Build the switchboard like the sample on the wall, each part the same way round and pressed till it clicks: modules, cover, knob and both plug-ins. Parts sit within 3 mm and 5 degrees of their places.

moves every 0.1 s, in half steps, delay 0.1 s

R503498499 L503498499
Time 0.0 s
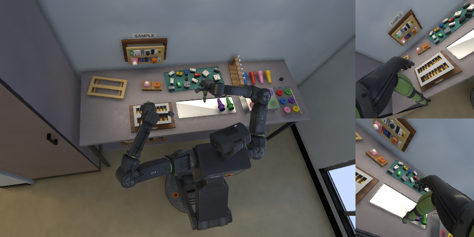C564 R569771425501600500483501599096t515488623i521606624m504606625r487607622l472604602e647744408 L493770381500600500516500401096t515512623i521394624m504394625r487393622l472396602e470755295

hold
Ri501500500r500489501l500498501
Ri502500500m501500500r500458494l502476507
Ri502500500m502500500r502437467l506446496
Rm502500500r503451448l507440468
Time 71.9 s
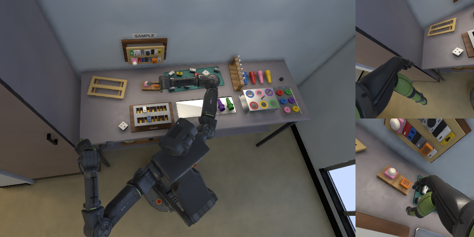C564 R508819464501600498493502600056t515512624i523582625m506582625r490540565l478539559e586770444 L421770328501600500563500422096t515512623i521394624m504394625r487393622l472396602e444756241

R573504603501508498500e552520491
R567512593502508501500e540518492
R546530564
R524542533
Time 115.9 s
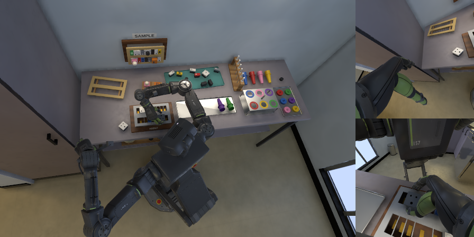C564 R508827407560579513517503401057t515512624i524582626m506585625r490541564l478540558e543784441 L421770328501600500563500422096t515512623i521394624m504394625r487393622l472396602e444756241

R502478501
Rl500499501
hold
hold
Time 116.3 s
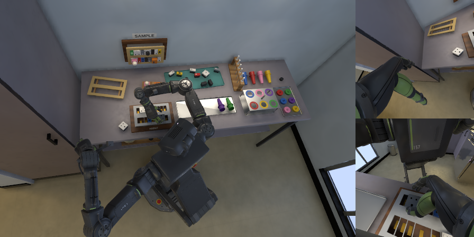C564 R508823407560579513517503401056t515512624i524582626m506582625r490541565l479540559e543782441 L421770328501600500563500422096t515512623i521394624m504394625r487393622l472396602e444756241

R504498500499500506500t500505500i500495500m500495500
R504496500496498521500
R505496503495498531500i500495500m500495500l501500500
R508496502493500535500t500504500i500495500m500495500e546494515
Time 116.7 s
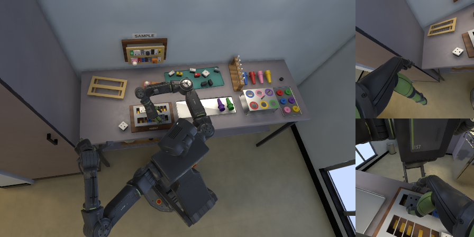C564 R508823407554583512517503402048t515515625i524578626m506579625r490541565l478539560e546782442 L421770328501600500563499422096t515512623i521394624m504394625r487393622l472396602e444756241

R508496502491500534500t500504500i500495500m500495500
R505496503491500534500t500504500i500494500m500495500
R505498503491500534500t500504500i500494500m500495500
R507498504491498534500t500504500i500494500m500495500
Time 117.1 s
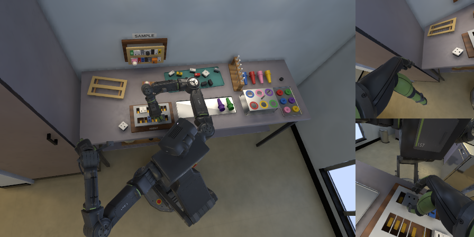C564 R508823407532595507516502401038t515520625i524572626m506573625r490541566l479539560e556782445 L421770328501600500563500422096t515512623i521394624m504394625r487393622l472396602e444756241

R507498504491498534500t500505500i500494500m500495500
R507498504493500535500t500505500i500494500m500495500
R508498502494500529500t500505500i500494500m500495500
Rt500505500i500494500m500495500
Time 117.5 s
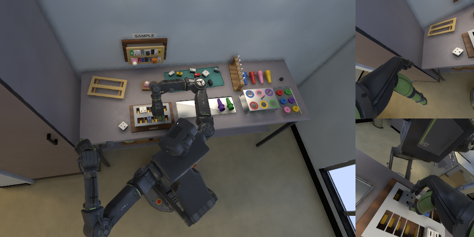C564 R508823407506600502517501401026t515525625i524564626m506566625r490541566l479539560e568785447 L421770328501600500563500422096t515512623i521394624m504394625r487393622l472396602e444756241

R502498501498500504500t500505500i500494500m500495500
Rt500505500i500494500m500495500e504492500
Rt500505500i500494500m501495500
Rt500505500i500493500m501495500
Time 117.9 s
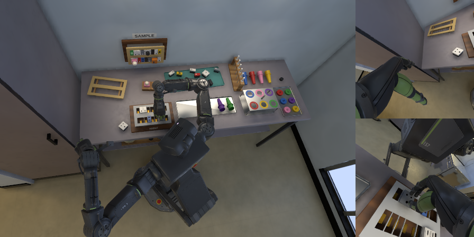C564 R508822407500600500517500401014t515530625i524558626m506561625r490541566l479539560e571786447 L421770328501600500563500422096t515512623i521394624m504394625r487393622l472396602e444756241

Rt500505500m500495500
Rt500506500m500495500
Rt500506500m500495500
Rt500506500
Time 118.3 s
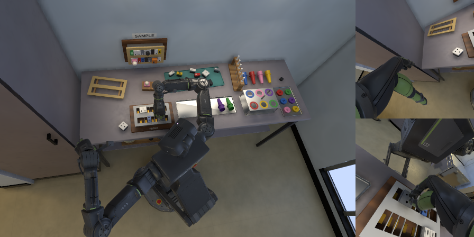C564 R508822407500600500517500401002t515536625i524551626m506554625r490541566l479539560e571785447 L421770328501600500563500422096t515512623i521394624m504394625r487393622l472396602e444756241

Rt500504499i499498499m500498499
Rt500506498i499497499m499497499r500500499l500500499
Rr500500497l500500498
Rt500504498i500498499m500498499l500500497
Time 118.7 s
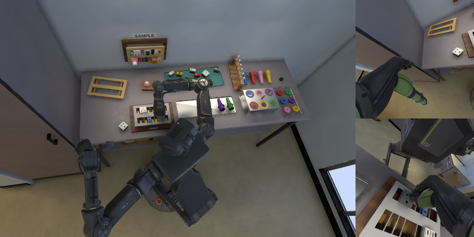C564 R508822407500600500517500401000t515541625i524550626m506550625r490541565l479539559e571785447 L421770328501600500563500422096t515512623i521394624m504394625r487393622l472396602e444756241

Rt500503499
Rl500501499
R502502501t500504499i499498499r500500499l500501499
R502506501l500501499
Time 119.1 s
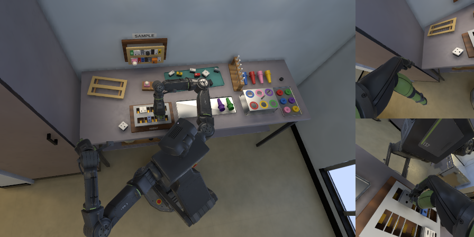C564 R508823407500600500517500401000t515541624i524550625m507550625r490541563l479540557e571785447 L421770328501600500563500422096t515512623i521394624m504394625r487393622l472396602e444756241

R502508501r500500498
R503510499l500500499
R503510499r500501499
R502510501
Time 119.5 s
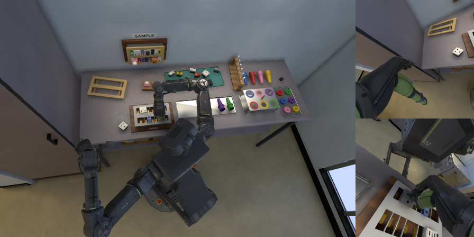C564 R508825407500600500517500401000t515541624i524550625m507550625r490541561l478540555e571786447 L421770328501600500563500422096t515512623i521394624m504394625r487393622l472396602e444756241

R502510501
R502510501
R502510501
R502510501
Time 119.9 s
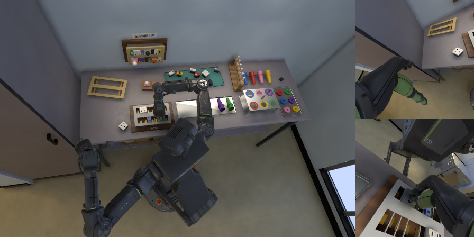C564 R508827407500600500517500401000t515541624i524550625m507550625r490542561l478540555e571787447 L421770328501600500563500422096t515512623i521394624m504394625r487393622l472396602e444756241

R502514501t501508497i499497499m499497498
R501520503t501512495i499495498m499495497r500500498l501501498
R501524503t501512496
R501526503t501508497i499494498m500497499r499501497l500501498
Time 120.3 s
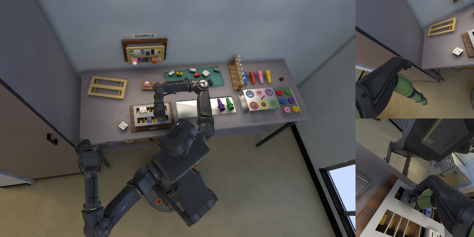C564 R508827407499600500517500401000t515541624i524549625m506549624r490542559l479541554e572788447 L421770327500600500563500422096t515512623i521394624m504394625r487393622l472396602e444756241

R501532503t501508498m500498500r499501499
R502536505
R500500504500500500500r500500501l501499501
hold
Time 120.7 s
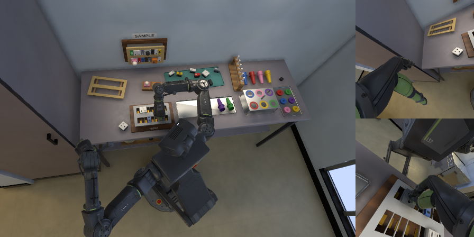C564 R508827407499600501516501401000t515541624i524548625m506549625r490542558l478541553e572788447 L421770327500600500563500422096t515512623i521394624m504394625r487393622l472396602e444756241

R501502503t500506498i499500500m500499499r500499501
Rt500507498m500498499r500499501l500500501
Rt501507497i498498499m500497498
Rt501509497
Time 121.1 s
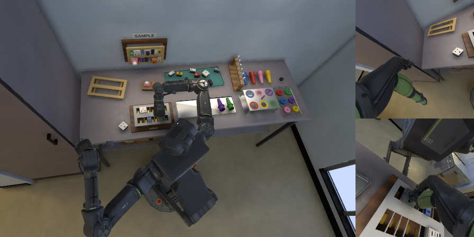C564 R508827407499600500516500401000t515541624i524549625m506550625r490541560l478540554e572788447 L421770328501600500563500422096t515512623i521394624m504394625r487393622l472396602e444756241

R502500501r500501499l500500499
R502478501498500499500t501503499i500503501m500503500r500501500l501500500
R504452505498502499500t500486501i502518502m501518502r500500502l501499502
R529448526500524500500t500473500i502528500m501526501r500500504l501498503
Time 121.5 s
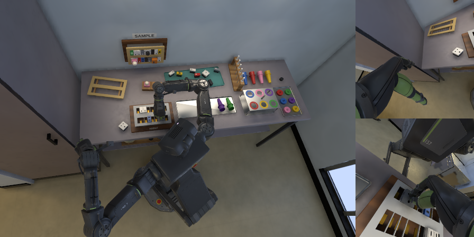C564 R508824407500600499516500401000t515542624i523552626m507552625r490542559l479540554e571788447 L421770328501600500563500422096t515512623i521394624m504394625r487393622l472396602e444756241

R561462556500552500500t500472500i500523500m500527500r500499506l501498503e610480492
R583480575500568500500i499517498r500498504l500499502
R589494580500572500500i499508499r500499503l500500502
R589500580501576498500
